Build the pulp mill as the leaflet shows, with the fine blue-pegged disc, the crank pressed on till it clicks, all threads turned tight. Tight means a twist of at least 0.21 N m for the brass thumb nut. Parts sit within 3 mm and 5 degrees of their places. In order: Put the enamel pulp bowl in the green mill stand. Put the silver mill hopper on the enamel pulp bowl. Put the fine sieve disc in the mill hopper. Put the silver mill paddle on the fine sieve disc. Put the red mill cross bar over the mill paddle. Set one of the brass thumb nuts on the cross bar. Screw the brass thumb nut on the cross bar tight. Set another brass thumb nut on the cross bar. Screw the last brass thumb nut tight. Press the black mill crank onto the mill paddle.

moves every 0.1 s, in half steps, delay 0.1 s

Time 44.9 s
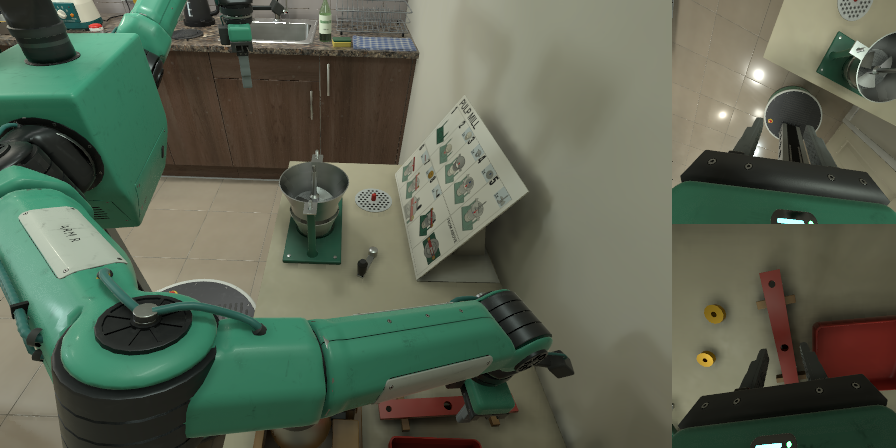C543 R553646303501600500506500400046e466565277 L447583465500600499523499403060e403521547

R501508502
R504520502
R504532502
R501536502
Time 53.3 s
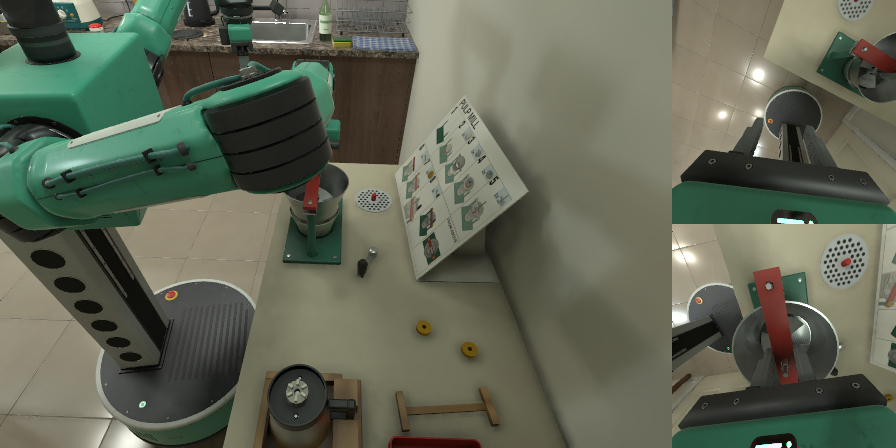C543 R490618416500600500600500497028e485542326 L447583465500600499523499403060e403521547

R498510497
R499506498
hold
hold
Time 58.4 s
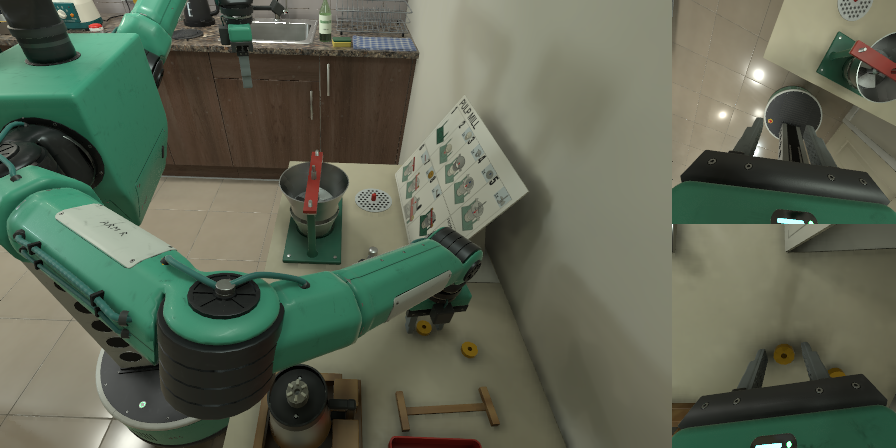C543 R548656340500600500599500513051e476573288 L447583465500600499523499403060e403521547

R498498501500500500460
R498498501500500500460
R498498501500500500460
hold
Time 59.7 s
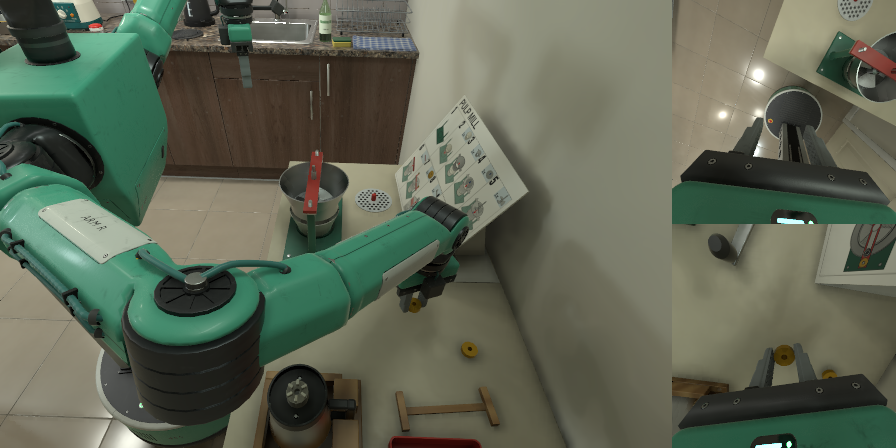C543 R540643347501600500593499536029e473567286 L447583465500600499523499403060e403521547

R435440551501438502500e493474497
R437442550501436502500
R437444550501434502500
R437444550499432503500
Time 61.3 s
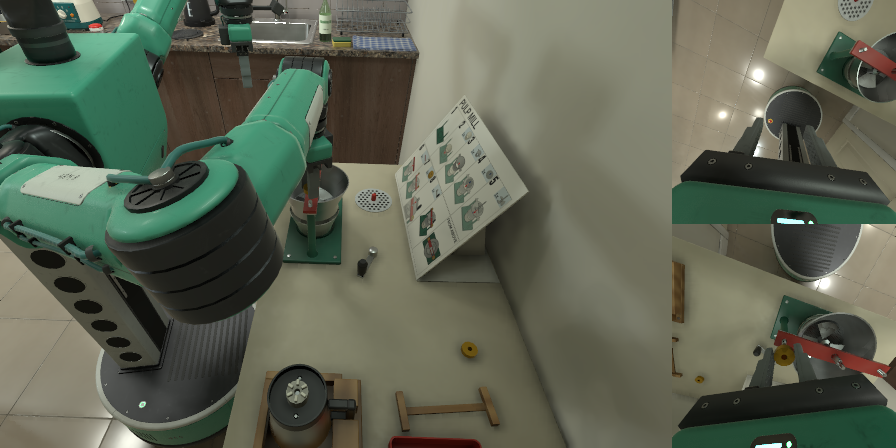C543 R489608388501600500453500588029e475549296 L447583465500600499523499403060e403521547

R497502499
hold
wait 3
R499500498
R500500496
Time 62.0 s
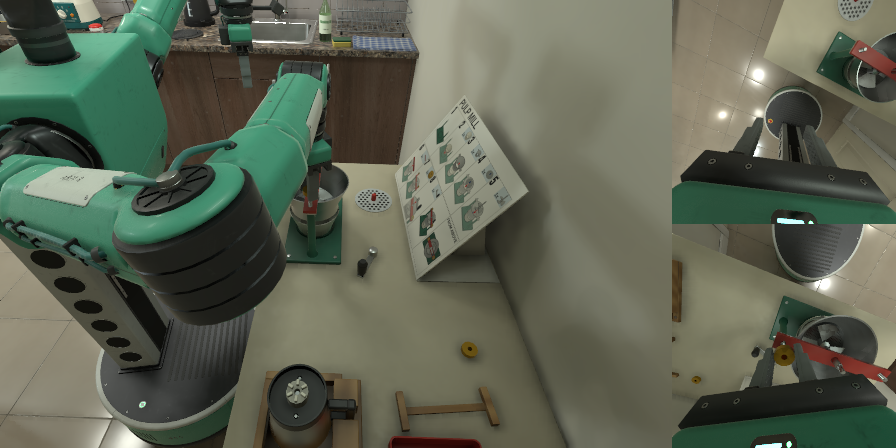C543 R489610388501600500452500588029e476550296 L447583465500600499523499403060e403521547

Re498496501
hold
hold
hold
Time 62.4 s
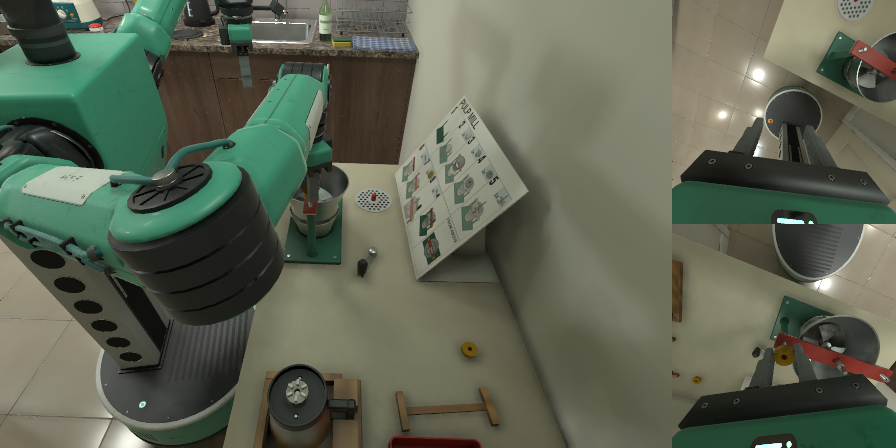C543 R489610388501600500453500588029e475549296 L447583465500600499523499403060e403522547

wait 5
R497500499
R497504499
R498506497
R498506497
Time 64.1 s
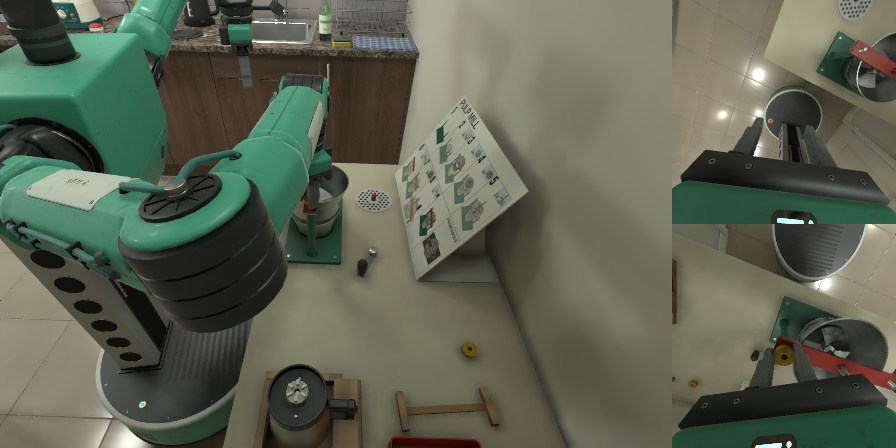C543 R489615388501600500453500588029e476551296 L447583465500600499523499403060e403522547

hold
hold
hold
R499498498500544500500
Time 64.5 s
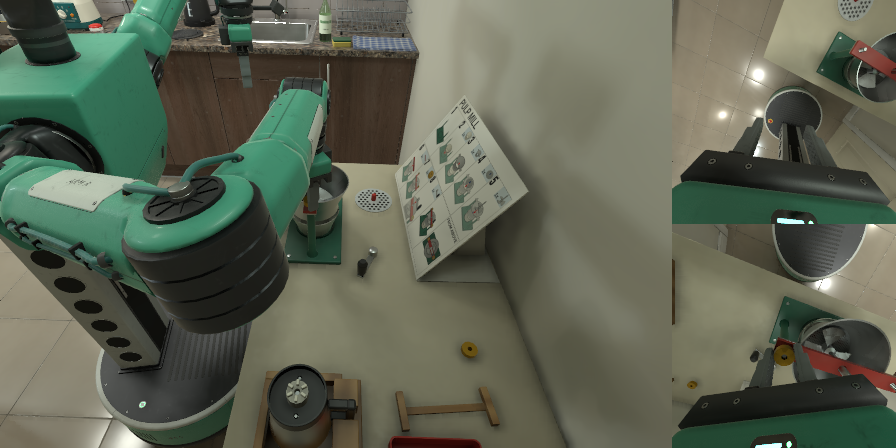C543 R489616388501600500453500588029e476552296 L447583465500600499523499403060e403522547

R499498498501588502500e497486502
R499498498500606500500
R499498498500608500500e496480505
R500498496500610500500
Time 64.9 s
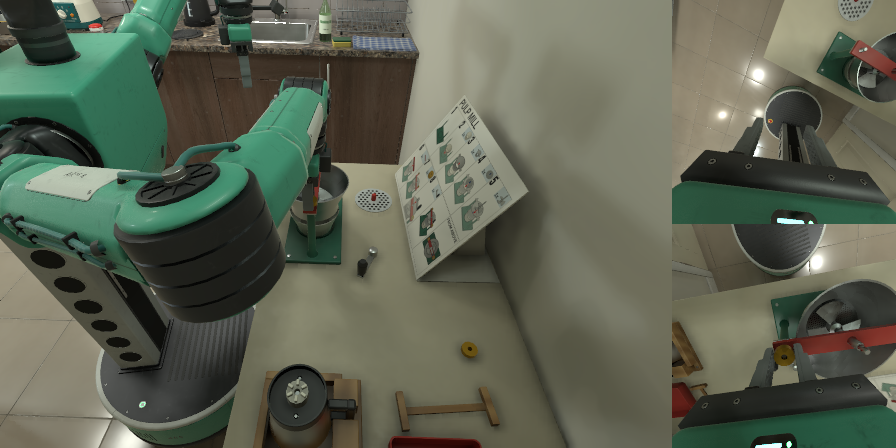C543 R489616388500600500512500599029e476549296 L447583465500600499523499403060e403521547

R500498496500610500500
R498498494500608500500e494480502
R498498494500608500500
R497498492499610498500
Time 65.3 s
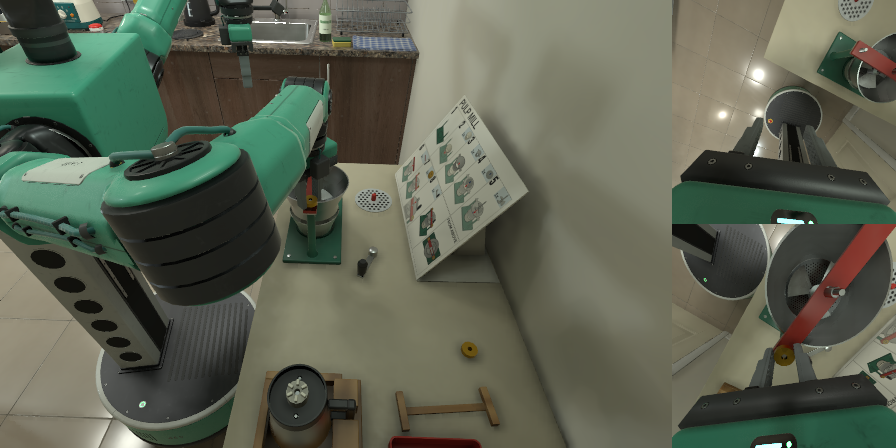C543 R489616389500600501580499560029e475546297 L447583465500600499523499403060e403521547

R497496492497608499500e494474509
R496496490498608501500e491470508
R495496492498608501500
R494496490498610501500
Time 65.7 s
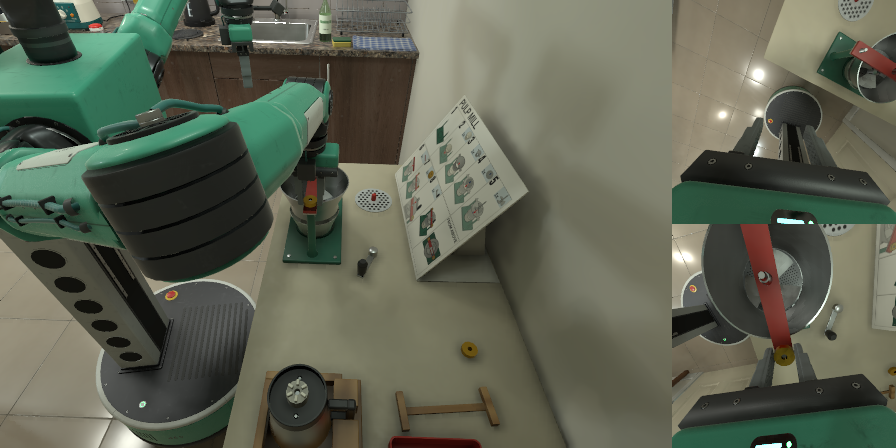C543 R490616389501600501599500484029e473540298 L447583465500600499523499403060e403521547

R492496491498608501500e494476509
R492496491498608501500e493472514
R490496492499608503500e491472513
R490496492499608503500e491474513
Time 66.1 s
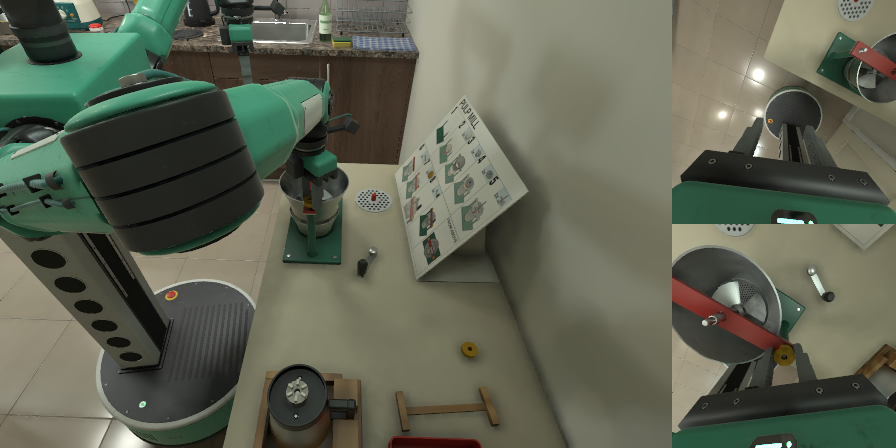C543 R490616388502600501556500417029e472535300 L448583465500600499523499403060e403521547

R488496493499608503500e491474513
R488496493499608503500e491474515
R488496496500608504500e491472515
R488496496500608504500
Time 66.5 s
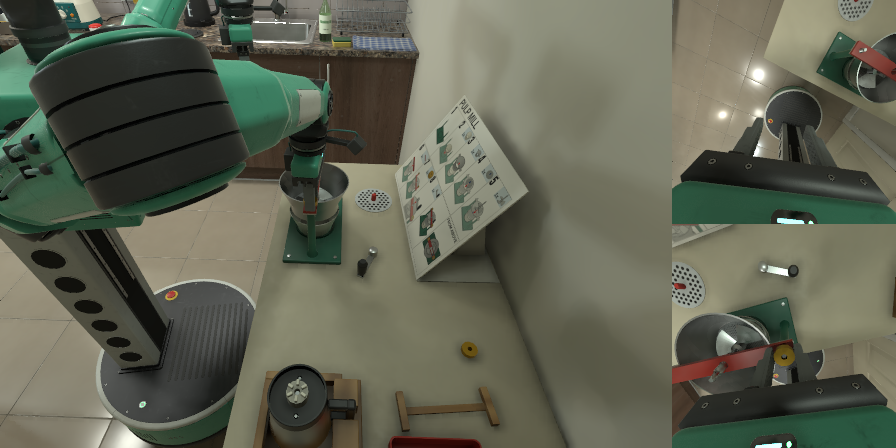C543 R490616388502600500480501402029e469529302 L448583465500600499523499403060e403521547

R489496498499608503500
R489496498499608503500
R490496499501594502510
R490496499501518502500e497494507
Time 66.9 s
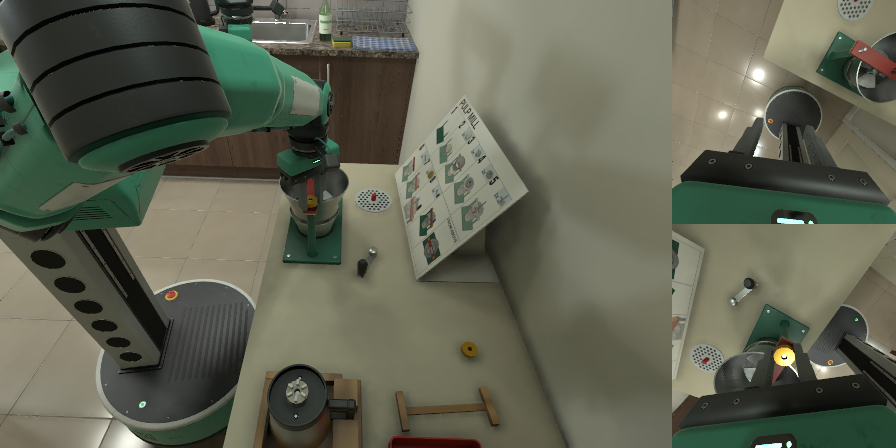C543 R490616387501600500416501446030e467523305 L447583465500600499523499403060e403521547

R494496499500436500500e509518492
R499500498498398501500
R502500499500390500500
R500500500500390500500
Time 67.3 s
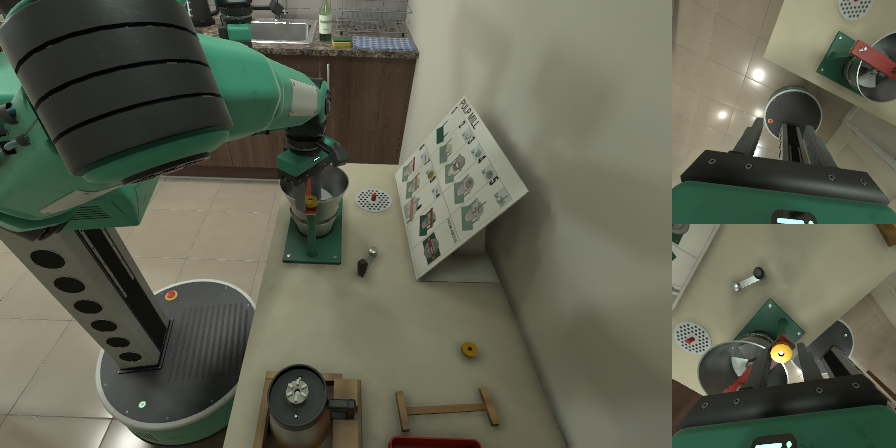C543 R489616388501600500447500415039e468525304 L447583465500600499523499403060e403521547

R497498499500390500500e511532488
R497498499500390500500
R497498499500390500500
R497500499500390500500e511526491
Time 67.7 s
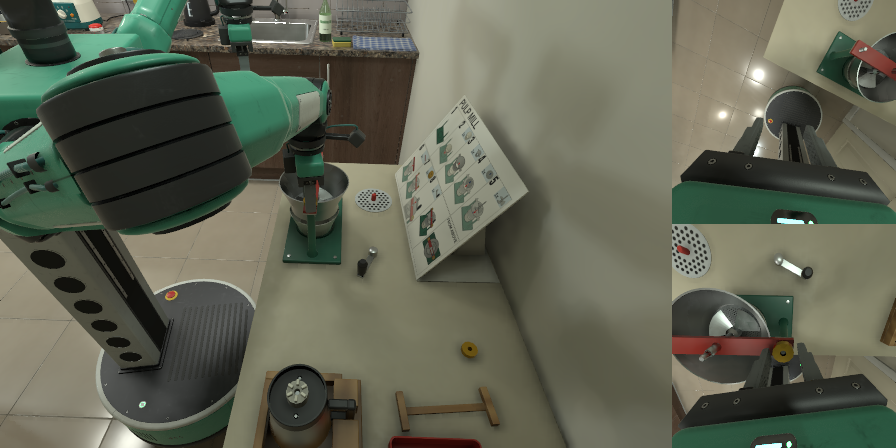C543 R489616388501600500527500404039e470532301 L447583465500600499523499403060e403522547

R499500498500390500500
R497498499500390500500
R497498499500392500500e509526492
R499498498500390500500
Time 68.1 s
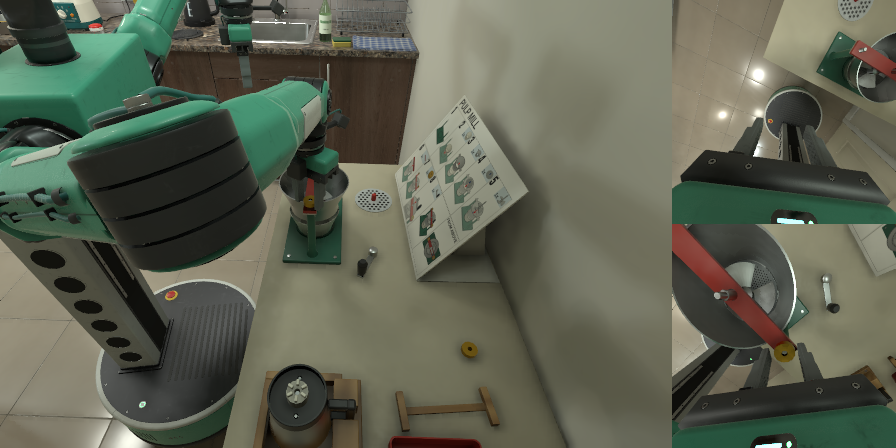C543 R489616388501600500589499455039e473538299 L447583465500600499523499403060e403522547

R499500498500390500500e508522495
R497500499500390500500
R497500499500390500500
R497498499500392500500e506522494
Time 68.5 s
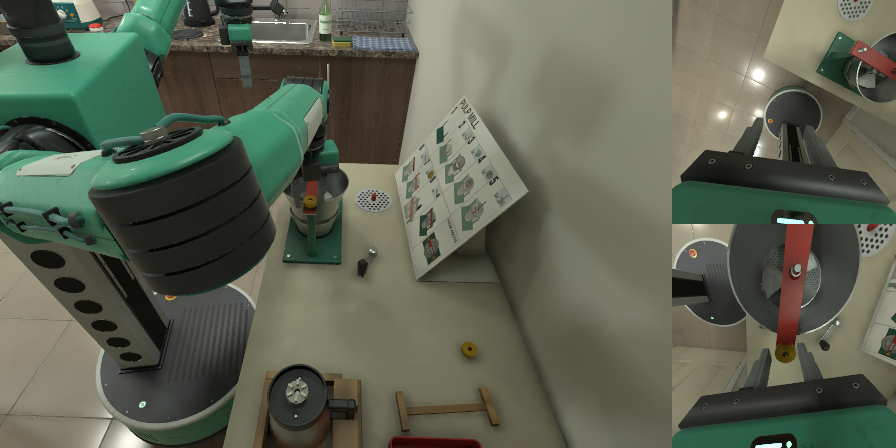C543 R489616388501600500594499535039e474543298 L447583465500600499523499403060e403521547

R499498498500390500500
R497498499500390500500e505518497
R497500499500398500500
R499498498500436500500
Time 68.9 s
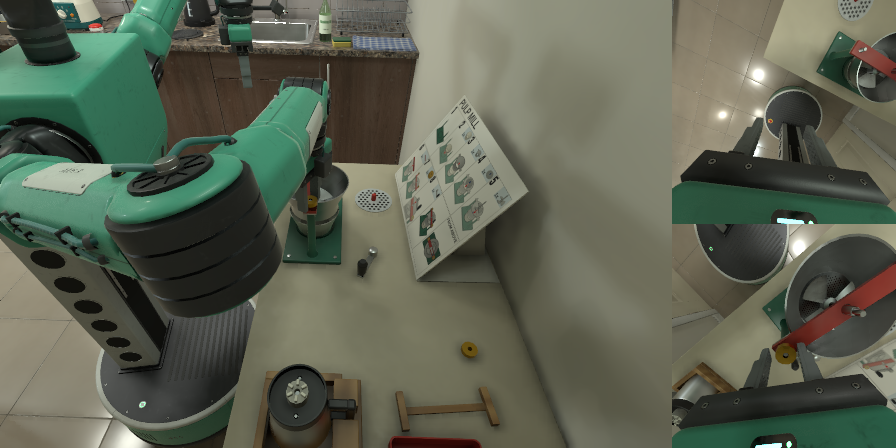C543 R489616388501600500539499592039e475547296 L447583465500600499523499403060e403522547

hold
R497498499500496500500
R497498499500500500500
R497498499500508500461
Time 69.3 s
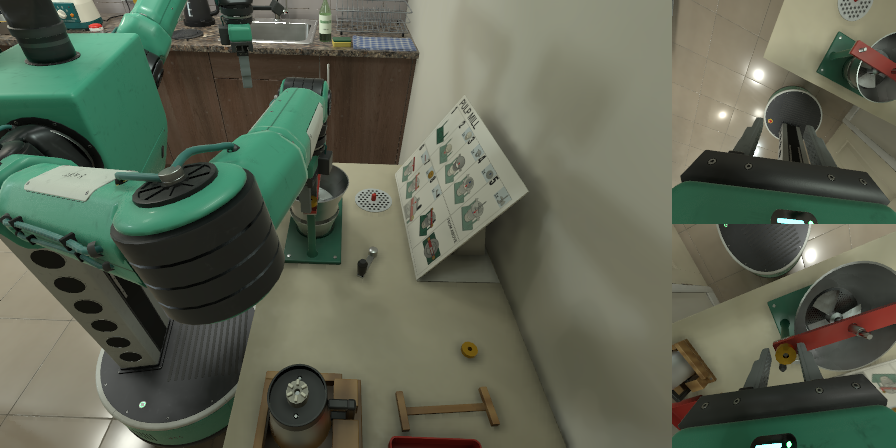C543 R489616388501600500520500598039e476549296 L447583465500600499523499403060e403521547

R497498499500546500500e499490506
R497498495498588501500
R497498495500608500500e495480503
R497498495500610500500
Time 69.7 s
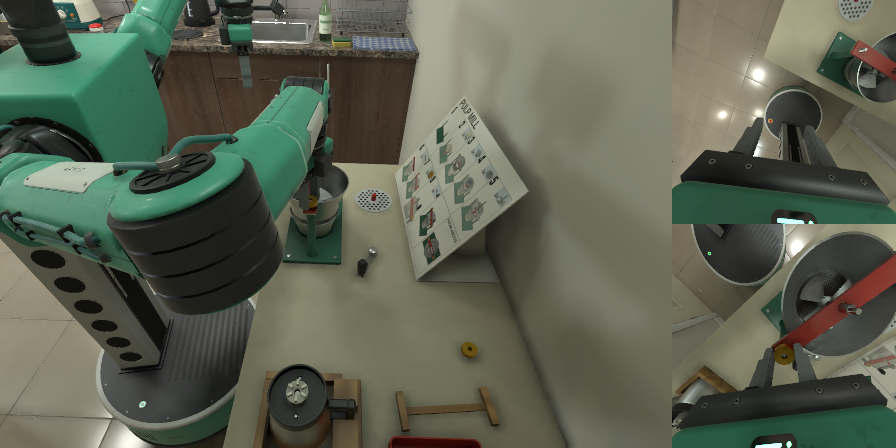C543 R489616388500600501560499580029e475547297 L447583465500600499523499403060e403522547

R497498495498610501500e495478508
R496498493498612501500
R496498493498612501500
R495498492498612501500e494476509
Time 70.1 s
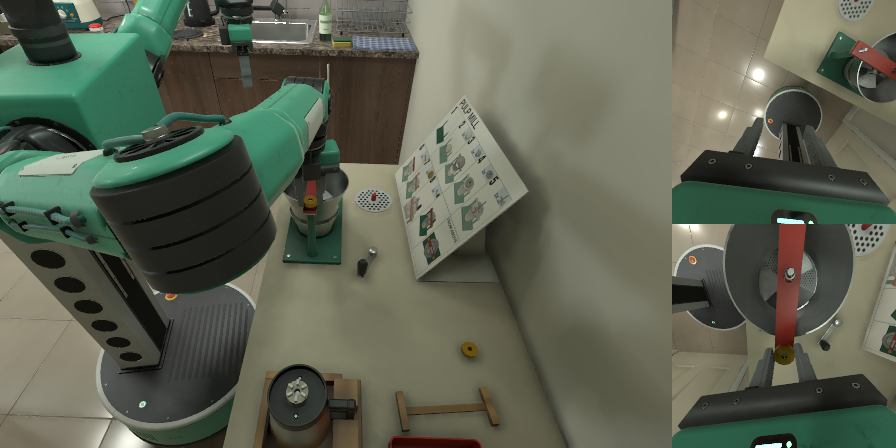C543 R490616389501600501599499511029e474543298 L447583465500600499523499403060e403522547

R493498493498610501500e493472507
R493498493498610501500e494474509
R493498493499612503500e492474510
R491498494499612503500
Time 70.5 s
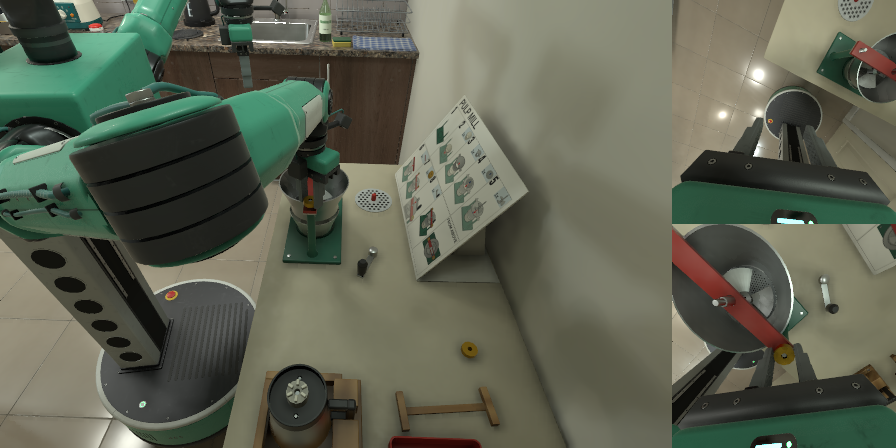C543 R490616388501600501575499434029e473537299 L447583465500600499523499403060e403521547

R491498494499612503500
R491498494499610503500e491474513
R490498495499610503500e490470514
R490498495499610503500e491470515
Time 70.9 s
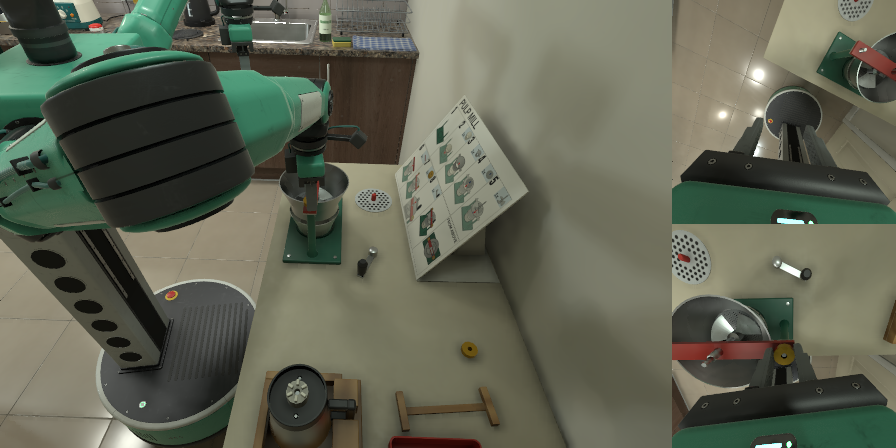C543 R490616388501600500503500400029e470532301 L447583465500600499523499403060e403522547

R491496496499612503500e491470515
R491496496501612502500e489472516
R491496496501612502500e487468520
R492496498501596502510
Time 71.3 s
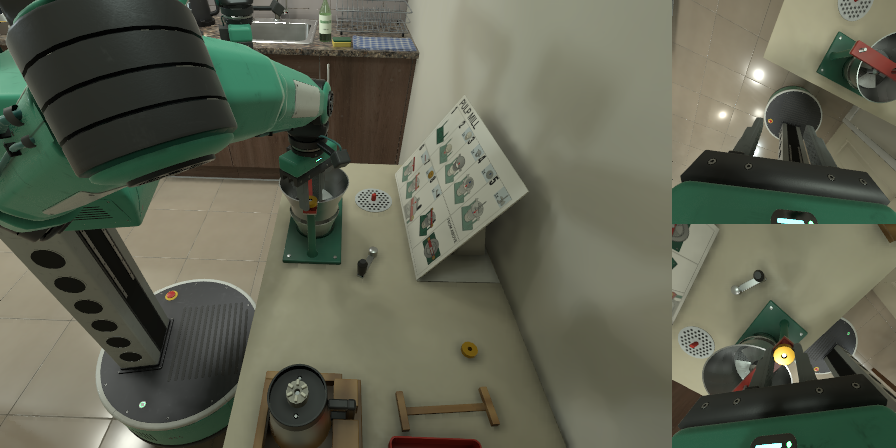C543 R490616388501600500428501430029e468525304 L447583465500600499523499403060e403521547

R492496498501520502500
R497498499500436500500
R499502498500396500500
R501500497500390500500e515534486
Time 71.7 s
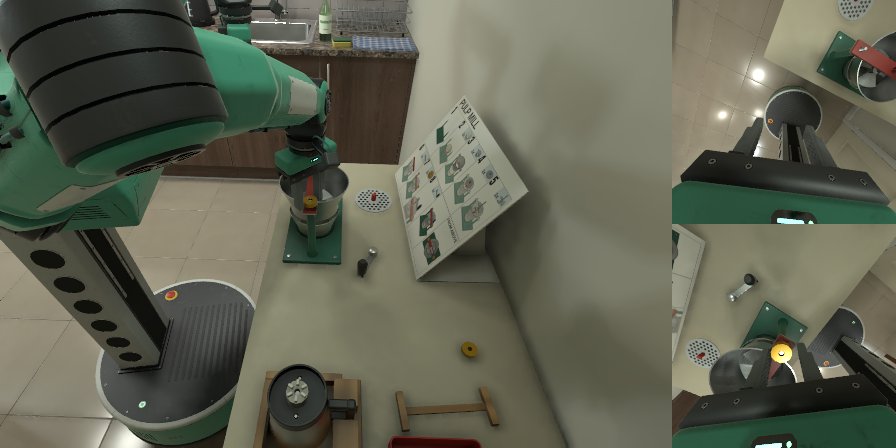C543 R489616388501600500431501427039e467523305 L447583465500600499523499403060e403521547

R499498498500390500500
R496498500500390500500
R497500499500390500500
R499500498500390500500e511528491
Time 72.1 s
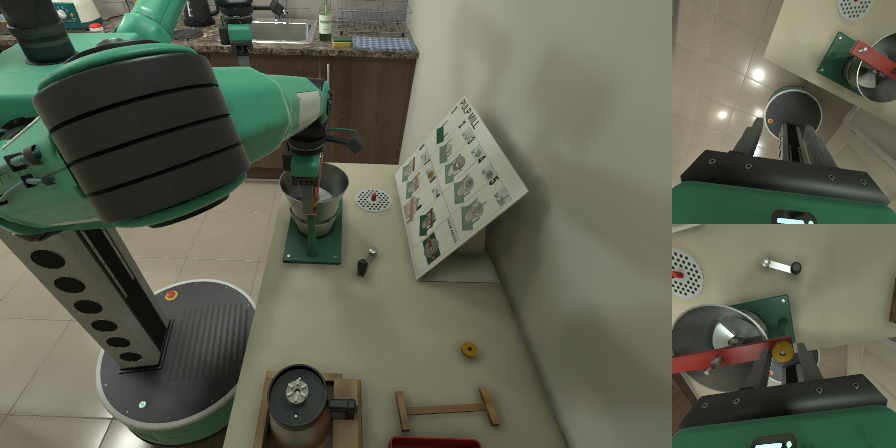C543 R489615388500600500507500400039e470531301 L447583465500600499523499403060e403521547

R499498498500390500500
R497498499500390500500
R497498499502392499500e508526490
R497500499502392499500
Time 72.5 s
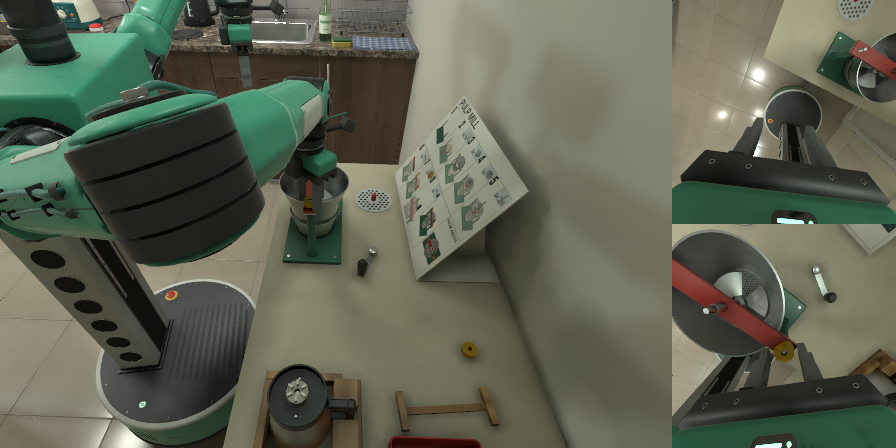C543 R489616388500600500578500437039e472537299 L447583465500600499523499403060e403522547

R497498499500390500500e508522495
R499500498500390500500
R500498500500390500500
R497500499500390500500e507522500
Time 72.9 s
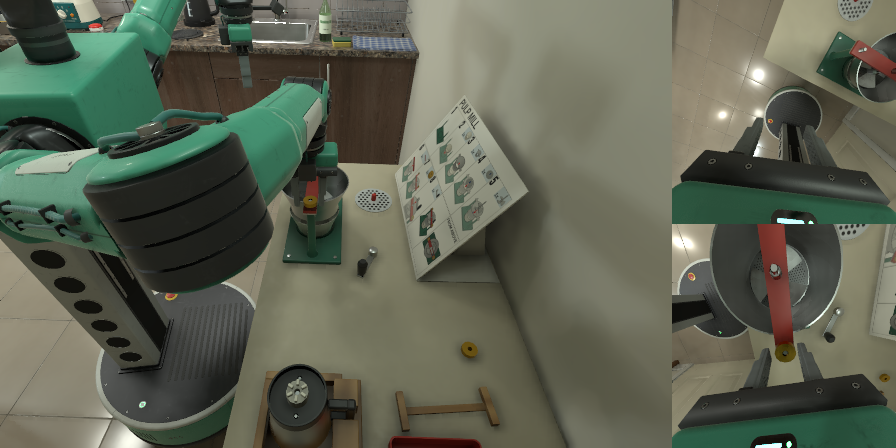C543 R489616388501600500599499515039e474542298 L447583465500600499523499403060e403521547

R497498499500390500500
R497498499500390500500e506520498
R497498499500390500500
R499500498500398500500e506518498
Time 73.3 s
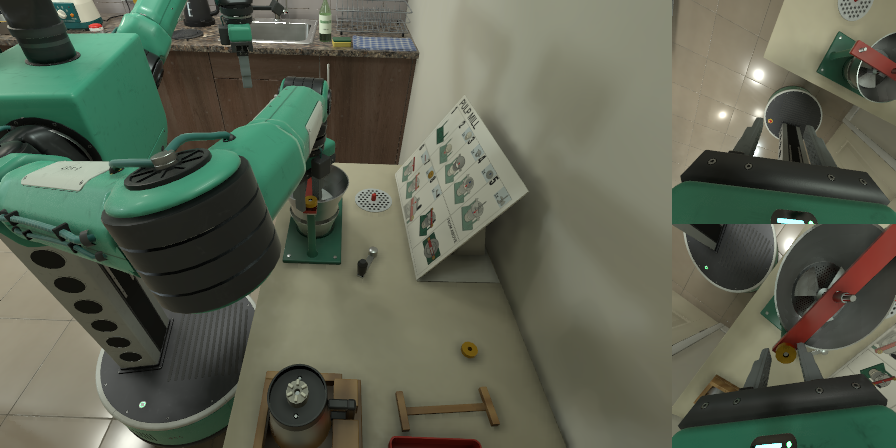C543 R489616388500600500556500583039e475547297 L447583465500600499523499403060e403522547

R499500498500436500500
hold
R497498499500496500500
R497498499500500500500
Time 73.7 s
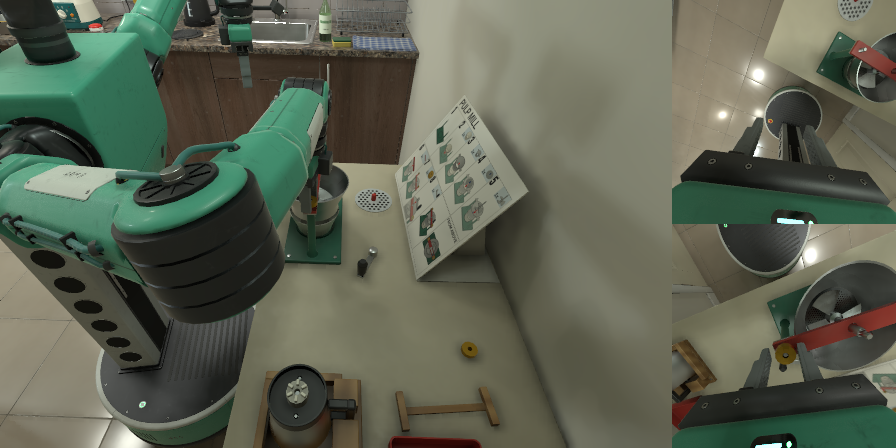C543 R489616388500600500521500598039e476549296 L447583465500600499523499403060e403521547

R497498499500508500461
R497498499500546500500
R499498498500588500500e496484505
R497498495500608500500
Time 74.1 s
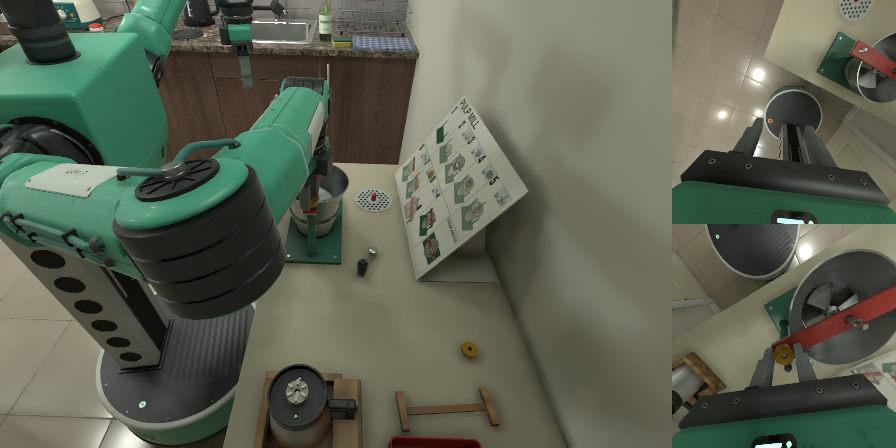C543 R489616388500600500542499591029e476549296 L447583465500600499523499403060e403521547

R497498495500610500500
R497498495500610500500e494478506
R496498493498612501500
R496498493498612501500
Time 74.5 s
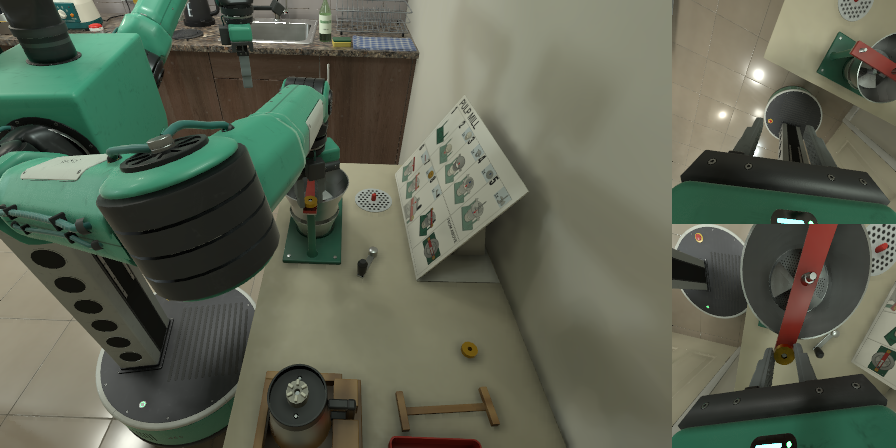C543 R489616389501600501595499531029e474544297 L447583465500600499523499403060e403522547

R495498492498610501500e493474507
R495498492498610501500
R493496493498612501500
R493496493498612501500
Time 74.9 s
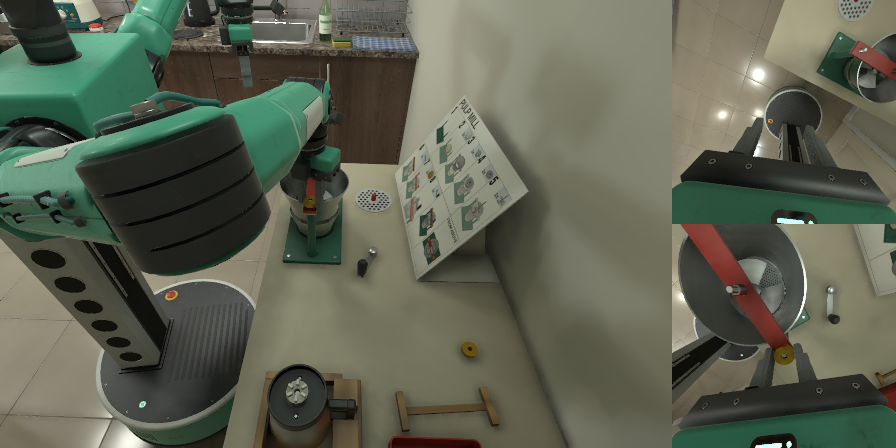C543 R490616389501600501587499451029e473539298 L447583465500600499523499403060e403521547

R491496494499612503500e492472510
R491496494499610503500e490470511
R491496494499610503500e490470514
R490496495499612503500
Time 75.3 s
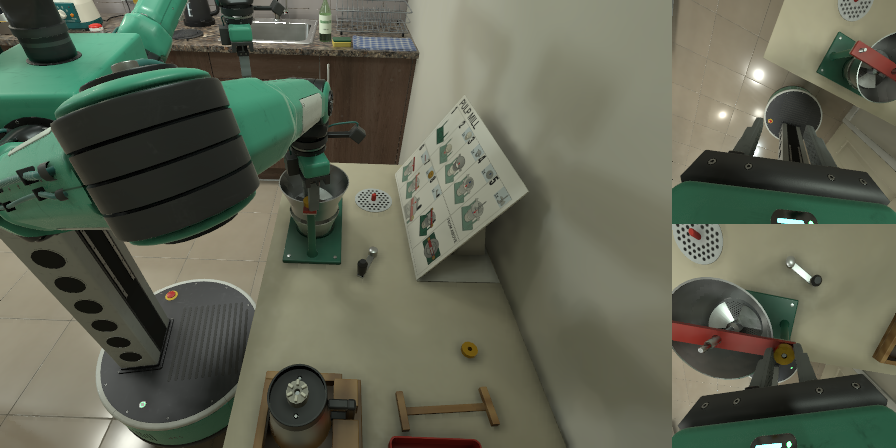C543 R490616388501600501523500403029e471534300 L447583465500600499523499403060e403521547

R490496495499612503500
R491496496499610503500
R495496496498610501500e488466522
R495496496498612501500
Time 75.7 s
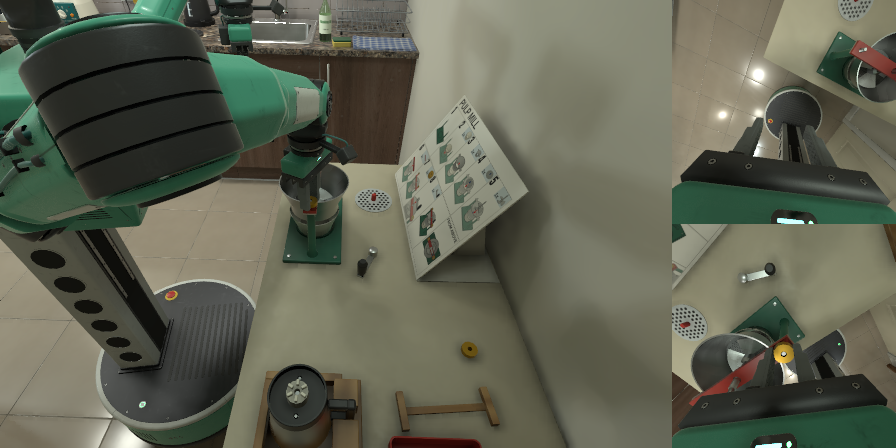C543 R489616388501600501444501417027e469528303 L447583465500600499523499403060e403522547

R495496496498596501512
R494496494498518501500
R494496494498438501500e511518491
R500498496500398500500e515530486
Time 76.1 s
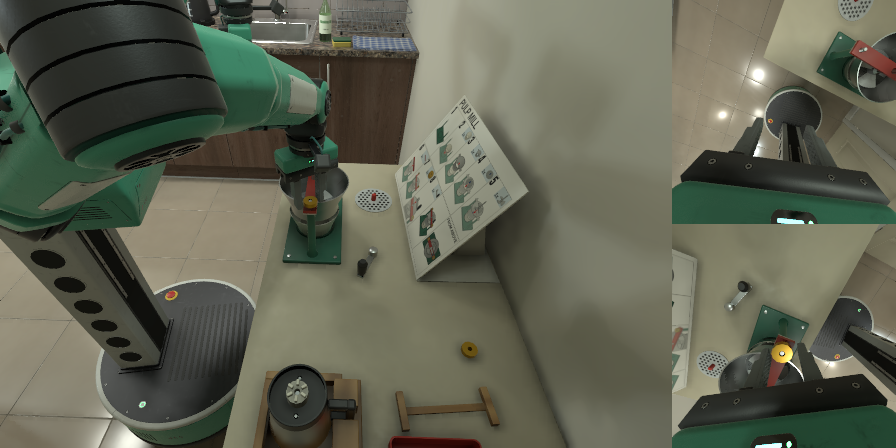C543 R489615388501600500418501442039e467523305 L447583465500600499523499403060e403522547

R502500499500390500500
R500500500500390500500
R497498499500390500500
R496498498500390500500e511528491
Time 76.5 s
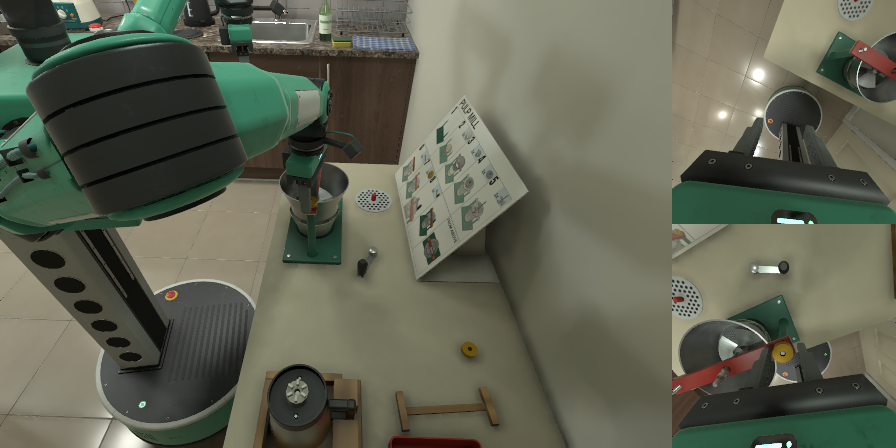C543 R489616388501600500486500401039e470530302 L447583465500600499523499403060e403521547

R496500498500390500500
R497500499500390500500
R499500498500390500500e510526494
R500498500500392500500
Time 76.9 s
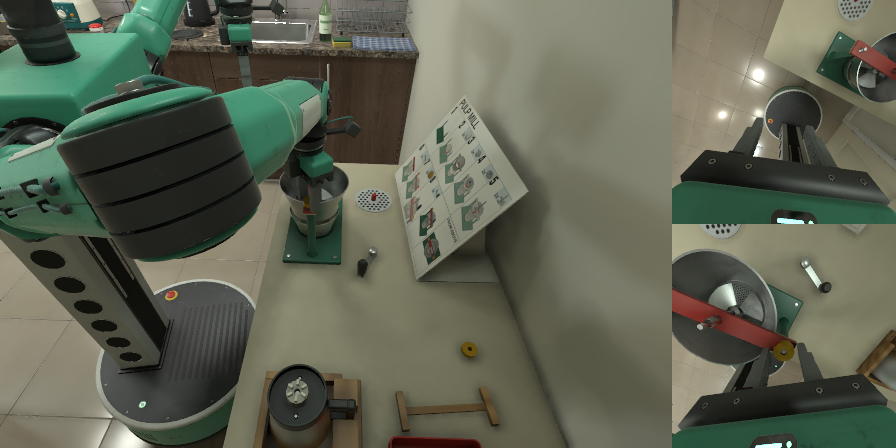C543 R489616388500600500563500423039e472536299 L447583465500600499523499403060e403522547

R498498501500390500500
R497500499500390500500e508524495
R497500499502390499500
R497498499502390499500
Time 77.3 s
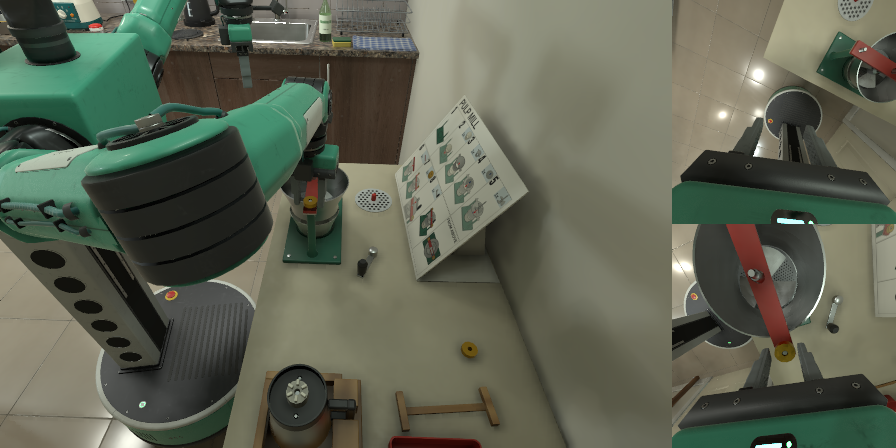C543 R489616388500600500600500494039e474541298 L447583465500600499523499403060e403521547

R498498497500390500500e507522496
R499498498500390500500
R498498501500390500500e506518498
R497500499500390500500
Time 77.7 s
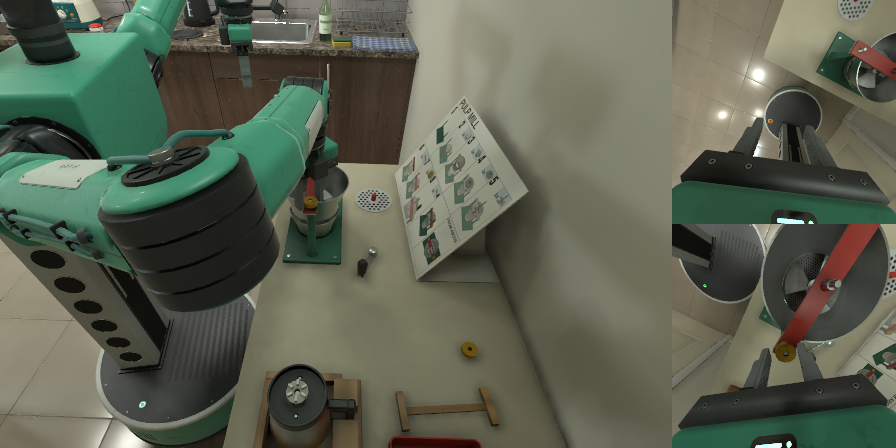C543 R489615388501600500572499569039e475546297 L447583465500600499523499403060e403521547

R497498499500398500500
R499500498500436500500
hold
R497498499
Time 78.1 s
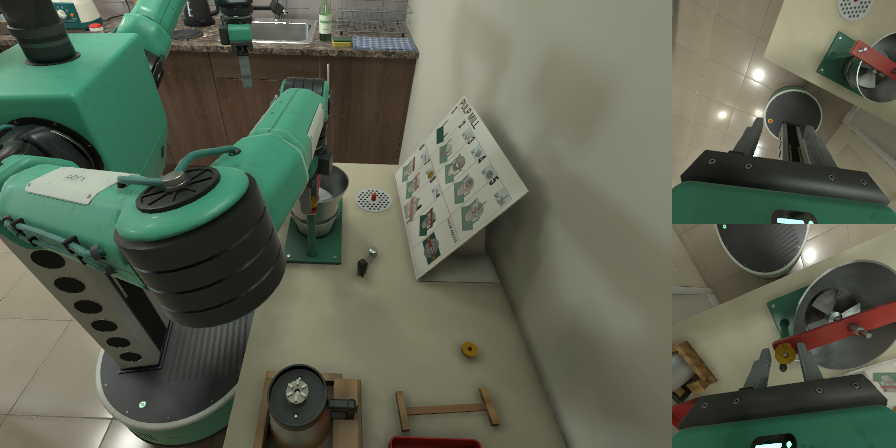C543 R489616388500600500521499598039e476550296 L447583465500600499523499403060e403521547

R497498499500500500500
hold
hold
R497498499500546500461e498486504
R497498499500592500500
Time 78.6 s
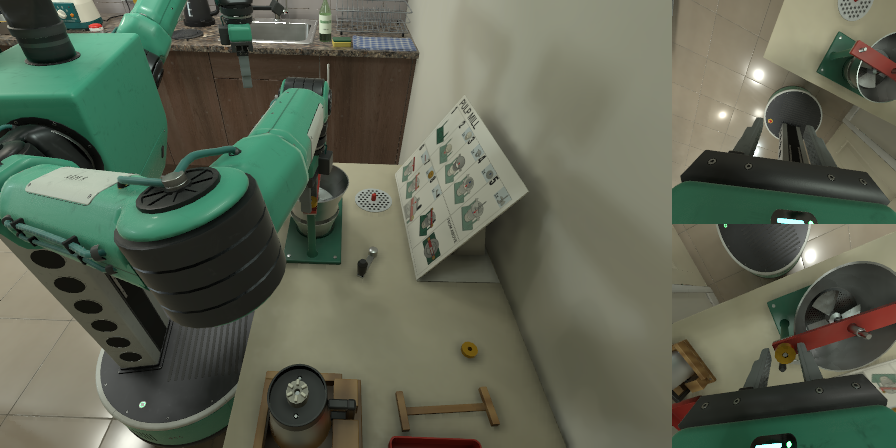C543 R489616388500600500520500598039e476550296 L447583465500600499523499403060e403521547

R496498498500608500500e494478506
R497498495500610500500
R497498495498610501500
R496498493498612501500e495478508
